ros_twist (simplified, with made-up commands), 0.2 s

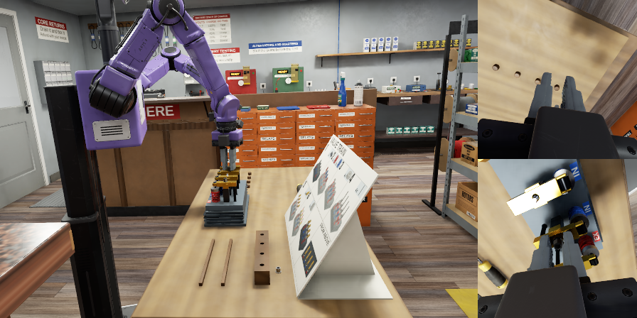R 407 -168 164, 0 0 -100, -88 48 0, 17. L 434 183 196, 0 0 -100, 7 100 0, 17. Base. Camera 231 -1293 474, 18 95 -25, 98 -20 -5

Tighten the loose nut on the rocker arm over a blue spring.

right_twist: {linear: {x: -0.001, y: 0.001, z: 0.002}, angular: {x: 0.00, y: 0.00, z: 1.95}}
right_gripper: {position: 0.017}
left_twist: {linear: {x: 0.000, y: 0.000, z: 0.000}, angular: {x: 0.00, y: 0.00, z: 0.00}}
left_gripper: {position: 0.017}
cmd_vel: {linear: {x: 0.000, y: 0.000}, angular: {z: 0.00}}
